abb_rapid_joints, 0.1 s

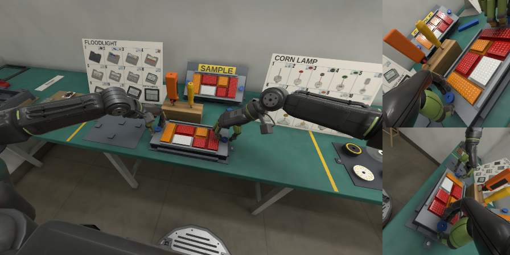R joints 91 34 -100 93 113 -50 -39, 472 -40 60, 0 0 -100, 4 100 0, 28, tips 15 25 125, 24 68 125, 6 68 125, -10 40 65, -21 39 59. L joints 76 68 -83 119 62 -57 37, 464 240 60, -1 0 -100, -93 36 1, 28, tips 15 -26 124, 23 -68 125, 6 -68 125, -10 -40 65, -21 -39 59. Torso joints 350. Base. Head 12 48. Camera 99 17 513, 65 14 -75, 21 -98 0
T_ROB_R: MoveAbsJ [90.8,34.2,-99.8,92.9,112.6,-49.5,-38.9], vmax, fine, tool0;
T_ROB_R: g_MoveTo 28.0;
T_ROB_R: Set_thumb [14.9,24.8,124.5];
T_ROB_R: Set_index [23.7,67.6,125.0];
T_ROB_R: Set_middle [6.3,67.9,124.8];
T_ROB_R: Set_ring [-9.9,40.4,65.1];
T_ROB_R: Set_little [-21.4,39.2,58.7];
T_ROB_L: MoveAbsJ [76.1,67.9,-83.0,119.3,61.7,-56.7,37.2], vmax, fine, tool0;
T_ROB_L: g_MoveTo 27.7;
T_ROB_L: Set_thumb [14.9,-25.6,123.9];
T_ROB_L: Set_index [23.4,-68.4,125.2];
T_ROB_L: Set_middle [6.5,-68.2,124.6];
T_ROB_L: Set_ring [-10.0,-40.5,65.0];
T_ROB_L: Set_little [-21.4,-39.3,58.7];
Set_torso [350.4];
Set_base [0.0,0.0,0.0];
Set_head [12.1,48.1];

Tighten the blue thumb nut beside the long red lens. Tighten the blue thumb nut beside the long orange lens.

T_ROB_R: MoveAbsJ [87.8,28.6,-95.1,81.6,122.2,-65.2,-66.3], vmax, fine, tool0;
T_ROB_R: Set_thumb [15.2,24.8,124.7];
T_ROB_R: Set_middle [6.3,67.3,124.8];
T_ROB_R: Set_ring [-10.1,40.4,66.1];
T_ROB_R: Set_little [-21.0,39.1,58.9];
T_ROB_L: MoveAbsJ [75.4,63.2,-82.2,123.3,48.6,-73.0,66.4], vmax, fine, tool0;
T_ROB_L: Set_thumb [15.3,-26.1,124.3];
T_ROB_L: Set_index [23.4,-68.5,125.2];
T_ROB_L: Set_middle [6.1,-67.9,124.5];
T_ROB_L: Set_ring [-10.0,-40.4,65.7];
T_ROB_L: Set_little [-21.2,-39.4,58.8];
Set_torso [348.4];
Set_base [0.1,-0.1,0.0];
